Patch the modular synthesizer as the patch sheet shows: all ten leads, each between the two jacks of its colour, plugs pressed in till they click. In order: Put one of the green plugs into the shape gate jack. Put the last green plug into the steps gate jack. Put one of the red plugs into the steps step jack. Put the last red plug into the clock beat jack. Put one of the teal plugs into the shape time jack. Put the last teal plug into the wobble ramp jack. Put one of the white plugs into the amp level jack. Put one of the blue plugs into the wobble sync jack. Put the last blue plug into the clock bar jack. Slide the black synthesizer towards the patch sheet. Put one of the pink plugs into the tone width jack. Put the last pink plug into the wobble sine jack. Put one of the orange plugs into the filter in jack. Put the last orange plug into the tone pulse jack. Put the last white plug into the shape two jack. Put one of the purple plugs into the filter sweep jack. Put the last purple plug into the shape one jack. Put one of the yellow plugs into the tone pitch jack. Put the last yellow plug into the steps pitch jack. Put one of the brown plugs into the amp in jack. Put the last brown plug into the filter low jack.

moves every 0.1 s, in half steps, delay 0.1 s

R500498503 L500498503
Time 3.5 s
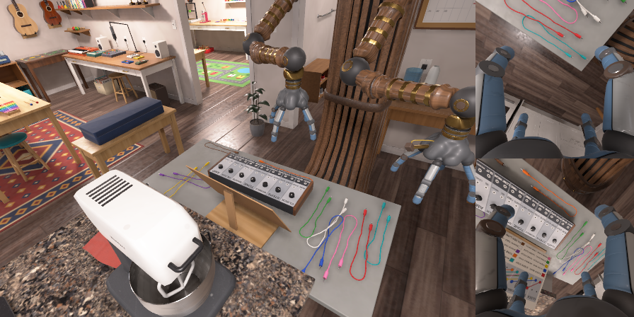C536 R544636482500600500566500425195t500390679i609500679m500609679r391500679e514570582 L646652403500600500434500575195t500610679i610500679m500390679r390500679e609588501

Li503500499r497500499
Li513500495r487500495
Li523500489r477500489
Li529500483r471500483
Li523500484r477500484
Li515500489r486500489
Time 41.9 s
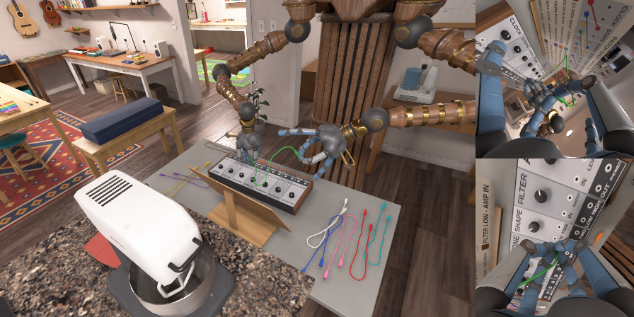C536 R498693501499600501589500545004t500489677i514500678m500513679r490500677e468609599 L545646442419557516481500402004t500512663i621500674m500488663r377500674e703585415

R500518500
R502512499 Lt500478479i498500501m500533465r503500501
R503506501
R504504500 Lt500477478i497500501m500534464r503500501
R504504500 Lt500477477m500534462
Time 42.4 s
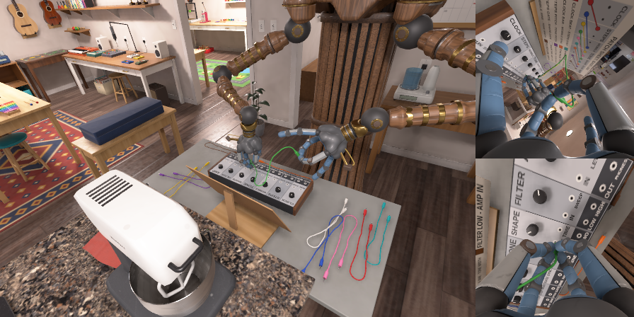C536 R498697501498600502589501545004t500489677i514500678m500513679r490500677e469610598 L545646442419557516481500402004t500512663i619500675m500488663r382500676e703585415

R503504501
R501504502 Li499500501m500535461r502500501
R499504503
R499504503
hold
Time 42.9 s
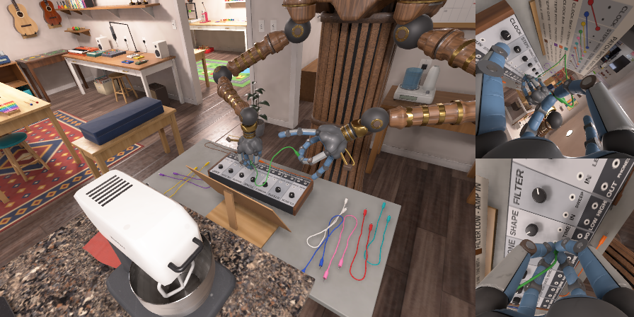C536 R498698501498600502589501545004t500489677i514500678m500513679r490500677e469610598 L545646442419557516481500402004t500512663i617500677m500488663r383500676e703585415

hold
hold
R501506502
R501510502
R499514503
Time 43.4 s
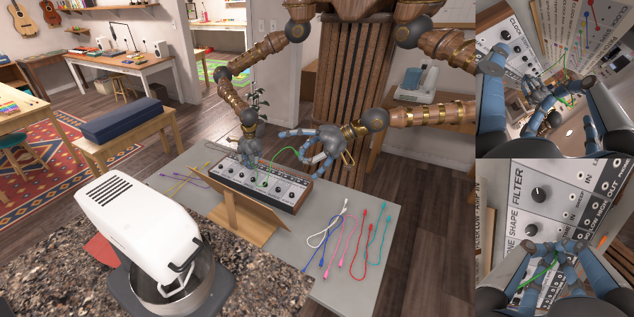C536 R498699501498600502589501545004t500489677i514500678m500513679r490500677e469611598 L545646442419557516481500402004t500512663i617500677m500488663r384500676e703585415

R501514502
R501514502
R501518502
hold
hold
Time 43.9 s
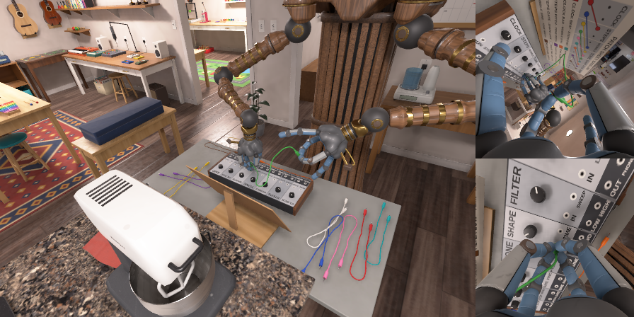C536 R498701501498600502589501545004t500489677i514500678m500513679r490500677e470612597 L545646442419557516481500402004t500512663i617500677m500488663r384500676e703585415

R501504502
R501500502
hold
R501500502
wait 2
Rt500519487i470500480m500470479r528500480
Rt500501500i499500500m500499500r501500500
R501498502t500499500i501500500m500501500r499500500
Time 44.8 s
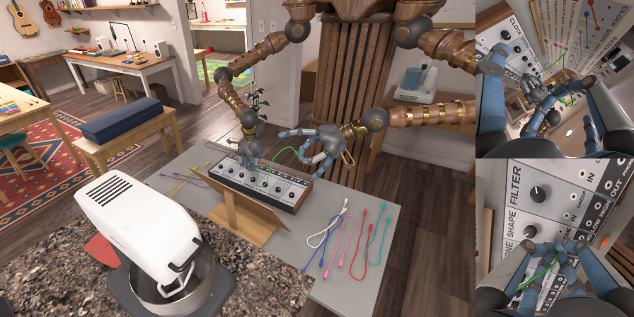C536 R498700501498600502589501545005t500489678i514500678m500513679r490500677e470612597 L545646442419557516481500402004t500512663i617500677m500488663r384500676e703585415

Rt500499500m500501500r499500500
Rt500499499i501500499m500501499r499500499
Rt500498499i502500499m500502499r498500499
R501500502t500491500i509500500m500509499r489500500
Rt500484500i516500500m500516499r481500500
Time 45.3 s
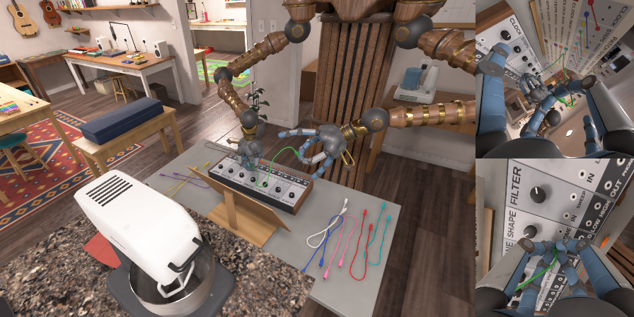C536 R498701501498600502589501545014t500484678i519500678m500517679r485500677e470612597 L545646442419557516481500402004t500512663i617500677m500488663r384500676e703585415

Rt500481501i518500501m500518500r479500501
Rt500486501m500514501
Ri506500501
Ri502500500r497500501
Rm500501500
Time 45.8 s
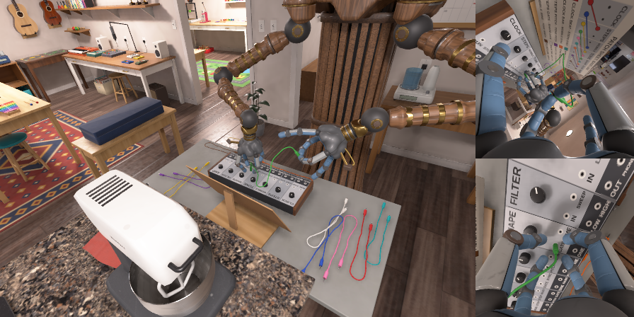C536 R498701501498600502589501545052t500464679i536500679m500536679r464500679e470612597 L545646442419557516481500402004t500512663i617500677m500488663r384500676e703585415

R501498502
R501496502
R501494502
R501488502
R501480502
R501458502
